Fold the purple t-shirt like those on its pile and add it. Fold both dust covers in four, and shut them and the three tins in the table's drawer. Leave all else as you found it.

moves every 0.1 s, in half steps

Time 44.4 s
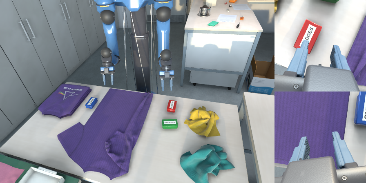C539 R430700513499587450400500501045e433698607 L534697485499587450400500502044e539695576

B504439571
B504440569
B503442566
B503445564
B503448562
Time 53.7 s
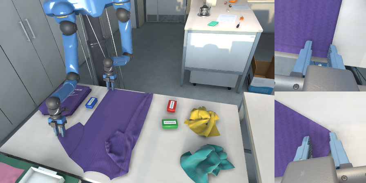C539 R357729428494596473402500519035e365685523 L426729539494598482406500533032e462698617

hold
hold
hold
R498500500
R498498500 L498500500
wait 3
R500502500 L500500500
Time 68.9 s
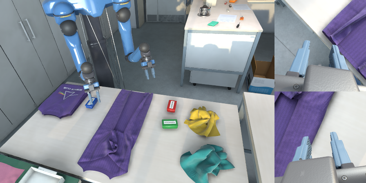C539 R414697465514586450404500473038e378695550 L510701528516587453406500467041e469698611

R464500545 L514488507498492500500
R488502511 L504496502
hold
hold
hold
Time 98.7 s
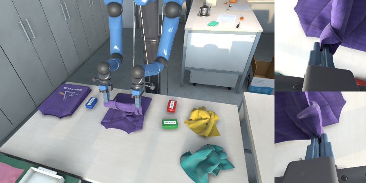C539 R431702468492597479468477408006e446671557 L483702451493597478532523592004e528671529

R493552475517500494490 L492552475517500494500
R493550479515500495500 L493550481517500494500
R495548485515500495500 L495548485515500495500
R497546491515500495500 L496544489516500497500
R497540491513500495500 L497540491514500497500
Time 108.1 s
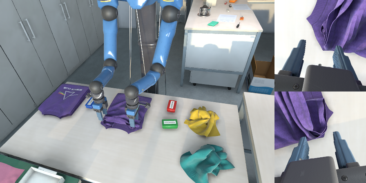C539 R425715449498600494468494406048e437668531 L476715432498600494533506594054e519668503

R512494530503500501535 L508494535502500499529
R510496524502500499500 L508496529
R507500519504500499515 L507498521502500499510
R504500511 L505502513504500499500
R504504505502500499500 L502504506
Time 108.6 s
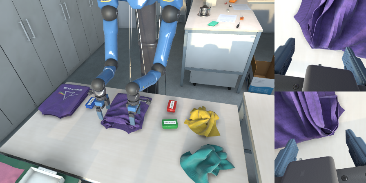C539 R428715455498600497468496405092e438670535 L478715440499600496533504594092e521671508

R501512504502500499500 L501510504502500499500
R501518504502500499500 L501518504502500499500
R501524502502500499500 L501524502
R501526502502500499500 L501528502502500499500
R501528502502500499500 L501528502
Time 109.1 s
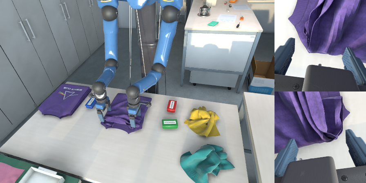C539 R428721456499600499468498405092e438671536 L478721440500600498533502594092e521671508

R501528502502500499500 L500528500502500499500
R501524502502500499500 L501524502
R500518500 L501518502502500499500
R500512500 L501514502
R500508500500500500497 L500508500500500500497
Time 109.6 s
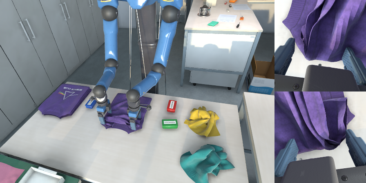C539 R428726456499600500468500405092e438671536 L479726440500600500533500595092e521671508

R500504500502500499506
R499502498500500500490 L499502498500500500491
L499502496
R499500496 L498500494500500500493
R497500492500500500490 L497498492
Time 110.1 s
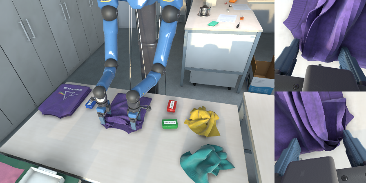C539 R428727455499600500468500405075e438670535 L478727439500600500533500594076e521671507

R497500491500500500490 L497500491500500500493
R497500491500500500496 L497500491
R497500491500500500490 L497500491500500500490
R496500489 L497500491498500501490
R496500489500500500490 L497500491498500501495
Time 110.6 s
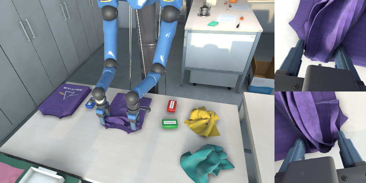C539 R427727452499600500468500405055e437668532 L477727437500600499533501594059e520669505

R497500491500500500490 L497500491
R497498492500500500495 L497500491500500500490
R498500494 L497500492
R499500496 L499500496500500500497
hold
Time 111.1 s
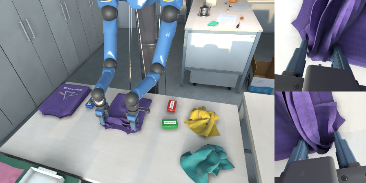C539 R426727451499600500468500405047e437667530 L477727435500600499533500594047e519668503

hold
R500500500500500500497 L500500500500500500497
hold
hold
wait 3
L500498500500500500503
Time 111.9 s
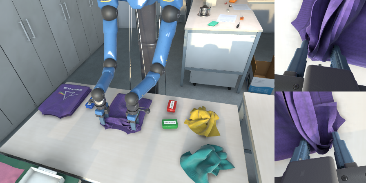C539 R426727451499600500468500405044e437667530 L477727435500600500533500594044e519668503

hold
hold
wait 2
L500500500500500500497
hold
hold
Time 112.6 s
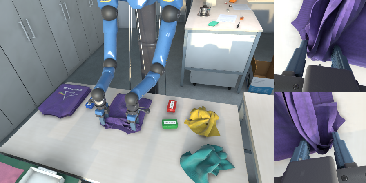C539 R426727451499600500468500405044e437667530 L477727435500600500533500594047e519668503

L500500500500500500509
hold
hold
hold
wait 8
R500504500 L502504499
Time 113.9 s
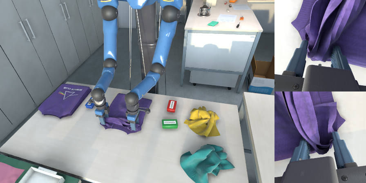C539 R426727451499600500468500405044e437667530 L477727435500600500533500594046e519668503

R500508500 L503510501500498500500
R501508502499500498500 L501512502
R501508502 L500510500
hold
hold
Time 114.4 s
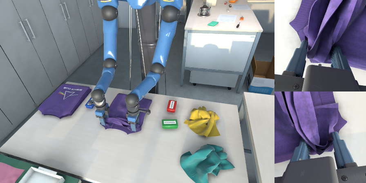C539 R426729451500600500468500405044e437667530 L477729435500600500532500595046e519668503

hold
hold
R500504500 L500504500
R500508500 L500506500
R500510500 L500506500
R500510500 L500506500
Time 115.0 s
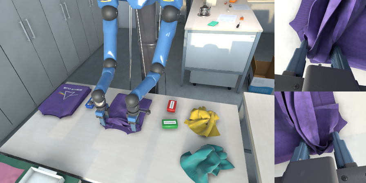C539 R426730451500600500468500405044e437667530 L477730435500600500532500595046e519668503

R500510500 L500508500
hold
R498510501
L500508500
hold
L500510500
R500510500498500501493 L500510500500500500490
L500508500500500500490
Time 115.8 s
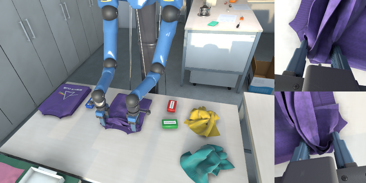C539 R426730451500600500467500405044e437667529 L477730435500600500532500595046e519667503

L500510500498500501490
hold
R497512499
L501510496499500498503
R499510498500500500493 L501510497499500498495
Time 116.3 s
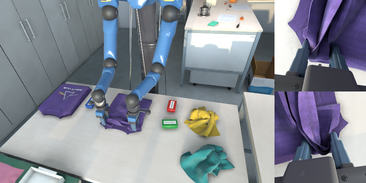C539 R426730451500600500467500405032e437667530 L477730435500600500532500595040e519667503

R500510500 L501510502
R499512503498500501493 L501510504498500501490
R499510504 L502510506500500500490
R501510504498500501492 L503512508
R501512504 L501510504500500500490
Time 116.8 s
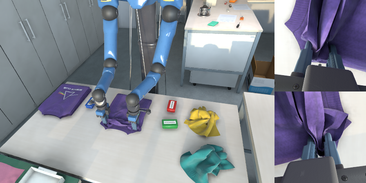C539 R427730452500600500467500405018e437668531 L477730437500600500532500595024e519668504

R501512504500500500493 L503510503500500500490
R501512504 L503512503497500499490
R499512504500500500494 L503512503497500499490
R500512506500500500494 L502510506500500500493
R500514506 L502512506502500499493
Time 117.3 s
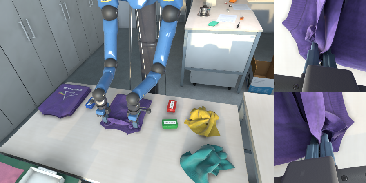C539 R427730453500600499468499405007e437669532 L478730438499600499532501595010e520670505

R500514506 L502512506502500499495
R501512508 L503512508500500500495
R501512510 L505512507
R503514509 L505512507
L503512508
